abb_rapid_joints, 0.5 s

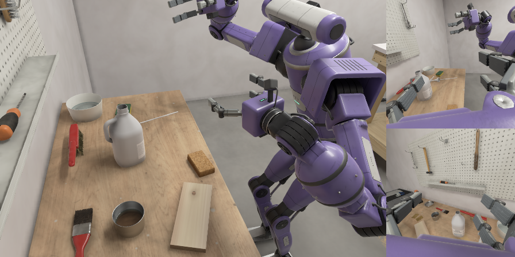R joints 56 87 27 139 -104 59 63, 496 -151 512, 85 53 -9, 48 -82 -30, 128. L joints 30 60 34 125 -47 64 -29, 441 179 359, 23 -97 -5, -96 -24 12, 128. Torso joints 421. Camera 728 825 732, -22 -79 -58, -97 26 1
T_ROB_R: MoveAbsJ [55.9,87.4,27.4,139.3,-104.2,59.2,63.1], vmax, fine, tool0;
T_ROB_R: g_MoveTo 127.9;
T_ROB_L: MoveAbsJ [29.7,59.7,34.3,125.3,-46.8,64.0,-29.0], vmax, fine, tool0;
T_ROB_L: g_MoveTo 128.0;
Set_torso [421.2];

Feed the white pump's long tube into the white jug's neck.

T_ROB_R: MoveAbsJ [55.8,87.3,27.5,139.3,-104.2,59.1,63.0], vmax, fine, tool0;
T_ROB_L: MoveAbsJ [41.2,59.0,13.4,112.5,-53.1,64.9,-37.4], vmax, fine, tool0;
